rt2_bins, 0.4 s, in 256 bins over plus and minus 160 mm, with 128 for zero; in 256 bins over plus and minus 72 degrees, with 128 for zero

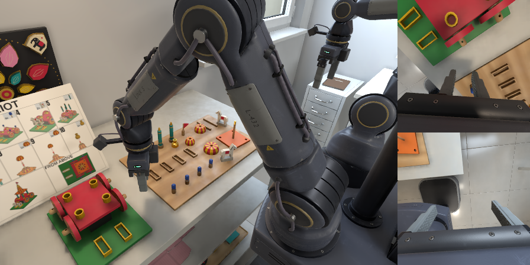R 251 -319 263, 0 0 -100, 0 -100 0, 110. L 421 330 97, 1 -1 -100, 78 -62 1, 31. Base. Camera -23 580 600, 57 -59 -57, -71 -71 3

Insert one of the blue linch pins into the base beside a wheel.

0 128 128 128 128 128 128 0 113 71 109 128 129 182 183 128 128 128
